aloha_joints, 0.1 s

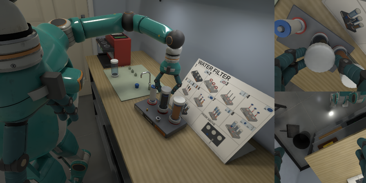R joints 102 109 -51 132 129 -104 -35, 260 -320 350, 0 0 -100, 0 100 0, 126, tips 0 -75 146, 12 74 147, -12 74 147. L joints 100 53 -79 86 -82 85 32, 533 151 169, 0 -1 -100, 93 -37 0, 43, tips 0 30 145, 12 -31 146, -12 -29 147. Torso joints 466. Base. Camera 398 -477 571, -1 83 -56, 100 4 5
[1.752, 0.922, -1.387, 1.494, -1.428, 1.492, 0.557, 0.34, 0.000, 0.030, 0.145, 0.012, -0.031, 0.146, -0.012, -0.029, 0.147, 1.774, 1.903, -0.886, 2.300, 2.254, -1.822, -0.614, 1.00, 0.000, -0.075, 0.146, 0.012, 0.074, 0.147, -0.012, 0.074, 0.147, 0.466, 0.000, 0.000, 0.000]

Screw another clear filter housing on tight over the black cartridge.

[1.743, 0.927, -1.377, 1.492, -1.438, 1.497, 0.079, 0.23, 0.000, 0.006, 0.137, 0.012, -0.011, 0.141, -0.012, -0.009, 0.141, 1.774, 1.898, -0.886, 2.300, 2.253, -1.823, -0.609, 1.00, 0.000, -0.075, 0.146, 0.012, 0.074, 0.147, -0.012, 0.074, 0.147, 0.466, 0.000, 0.000, 0.000]
